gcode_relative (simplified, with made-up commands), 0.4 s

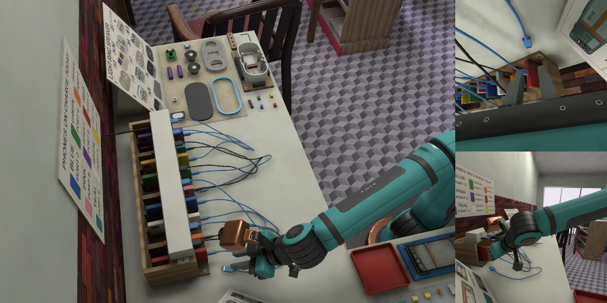R 734 -54 929, 61 -39 -69, 54 84 0, 24. Camera 889 310 1964, -21 -55 -81, -92 39 -3

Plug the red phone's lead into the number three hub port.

G91 G1 X-0.1 Y0.1 Z-12.4
